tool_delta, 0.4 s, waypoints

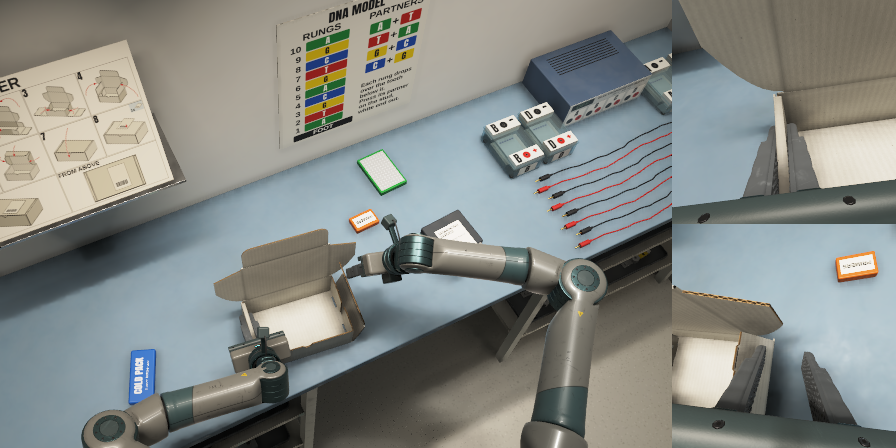R 134 1562 831, -37 88 29, 91 28 31, 46. L -135 1648 737, -28 55 79, 94 0 34, 9. Base. Camera 1685, 4 85 52, 100 -5 0

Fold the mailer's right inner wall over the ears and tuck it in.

R486448537506522504501 L500500500500500500497 B500500500
